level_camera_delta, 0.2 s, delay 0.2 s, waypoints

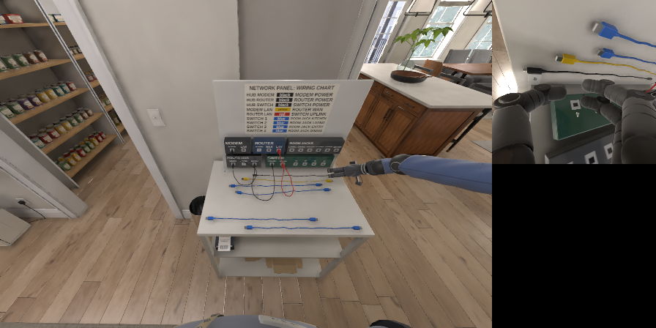R 537 736 721, -42 72 55, -90 -25 -35, 23, tips 0 -24 158, 15 22 160, -15 22 160. Base. Head 0 42. Camera 812, 0 67 74, 100 1 0

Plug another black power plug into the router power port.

R532528512508497504501t500500500i500501500m500500500 B500500500 E501500
